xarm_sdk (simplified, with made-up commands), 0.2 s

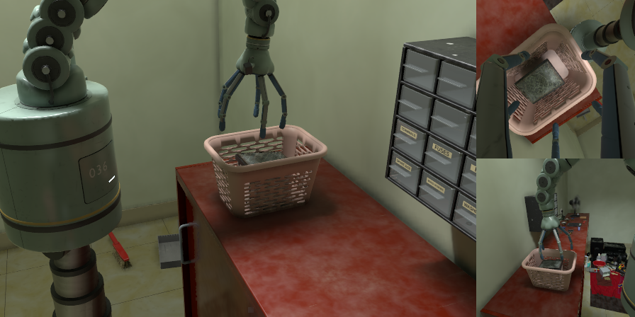R 388 307 233, -7 -9 -99, -72 70 -1, 164, tips 0 -88 192, 84 -27 192, 52 71 192, -52 71 192, -84 -27 192. Camera 872 -847 724, -37 82 -43, 91 41 0
arm.set_servo_cartesian([387.8, 306.8, 232.7, -179.3, -6.6, -134.4])
arm.set_gripper_position(763)
arm.move_thumb(0.0, -88.4, 191.6)
arm.move_index(83.6, -27.2, 191.6)
arm.move_middle(51.7, 71.2, 191.7)
arm.move_ring(-51.5, 70.9, 191.9)
arm.move_little(-83.7, -27.2, 191.7)

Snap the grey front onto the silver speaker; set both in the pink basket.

arm.set_servo_cartesian([362.3, 287.4, 253.7, -179.4, -7.1, -134.3])
arm.set_gripper_position(850)
arm.move_thumb(0.0, -97.4, 192.6)
arm.move_index(95.6, -31.2, 191.6)
arm.move_middle(58.7, 81.2, 191.7)
arm.move_ring(-58.5, 80.9, 191.9)
arm.move_little(-95.7, -31.2, 191.7)
